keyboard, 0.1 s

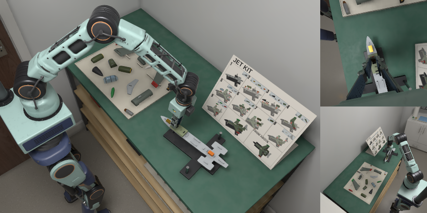R 75 1099 744, -10 99 10, 69 0 73, 19. Base. Camera 1203, 0 80 60, 100 0 0

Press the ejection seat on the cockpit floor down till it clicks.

> d1 r7 s1 k1 l1
